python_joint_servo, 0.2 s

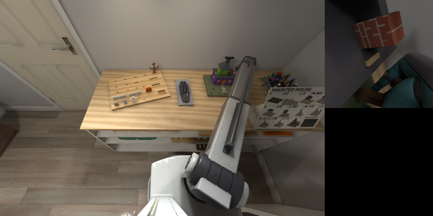R joints 31 86 321 -3 -47 -51, 823 -493 77, -8 -54 -84, 98 13 -18, 7, tips 22 26 122, 21 66 123, 5 29 74, -8 26 70, -18 29 63. Torso joints 613. Base. Head 0 57. Camera 24 170 800, 54 0 -84, 0 -100 0
arm.servo_j([0.541, 1.495, 0.321, -0.047, -0.815, -0.883])
arm.gripper.move(0.007)
arm.move_thumb(0.022, 0.026, 0.122)
arm.move_index(0.021, 0.066, 0.123)
arm.move_middle(0.005, 0.029, 0.074)
arm.move_ring(-0.008, 0.026, 0.070)
arm.move_little(-0.018, 0.029, 0.063)
torso.move(0.613)
base.move(0.000, 0.000, 0.000)
head.move(0.000, 1.000)

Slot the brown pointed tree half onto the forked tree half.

arm.gripper.move(0.008)
arm.move_thumb(0.021, 0.027, 0.122)
arm.move_index(0.021, 0.071, 0.123)
arm.move_ring(-0.008, 0.026, 0.068)
arm.move_little(-0.016, 0.029, 0.065)
